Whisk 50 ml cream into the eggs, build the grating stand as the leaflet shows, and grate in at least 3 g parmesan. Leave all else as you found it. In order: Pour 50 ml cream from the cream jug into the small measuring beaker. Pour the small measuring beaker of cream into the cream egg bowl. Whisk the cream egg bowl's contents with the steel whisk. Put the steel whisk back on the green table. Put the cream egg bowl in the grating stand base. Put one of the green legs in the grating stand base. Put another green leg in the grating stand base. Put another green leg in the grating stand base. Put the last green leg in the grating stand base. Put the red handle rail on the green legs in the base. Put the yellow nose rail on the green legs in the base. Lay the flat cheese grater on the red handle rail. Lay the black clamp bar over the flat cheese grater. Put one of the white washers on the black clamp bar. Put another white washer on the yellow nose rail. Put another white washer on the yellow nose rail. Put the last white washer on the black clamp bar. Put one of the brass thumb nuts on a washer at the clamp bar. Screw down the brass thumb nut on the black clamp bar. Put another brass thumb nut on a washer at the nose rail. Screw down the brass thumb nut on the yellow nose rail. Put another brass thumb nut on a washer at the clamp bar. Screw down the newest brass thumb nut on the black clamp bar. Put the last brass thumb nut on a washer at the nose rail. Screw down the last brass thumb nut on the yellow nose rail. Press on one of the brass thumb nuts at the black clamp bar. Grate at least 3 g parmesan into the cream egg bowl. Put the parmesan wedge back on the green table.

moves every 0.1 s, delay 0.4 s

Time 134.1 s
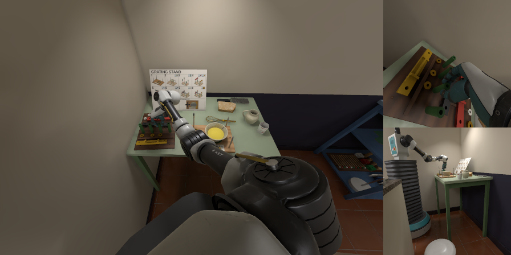C549 R449652388500600500400500503014t515530625i524559626m506560626r490540567l479539559e505605317 E464549

Rt501514496i499495498m499493497r500500497l501501497
Rt501515495i498493497m500492496r500500497l501501497
Rt502516495m500491496r500500497
Rr500500497l500500498
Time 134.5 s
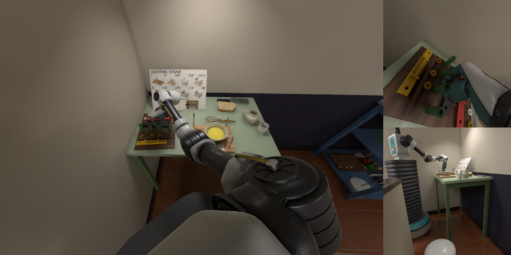C549 R449652388500600500400500503012t515532624i524557626m506559626r490540564l479539558e505605317 E464549

Rr500500497l500500498
Rt501516495l500500498
R500496499r500501497l500501498
R500488499
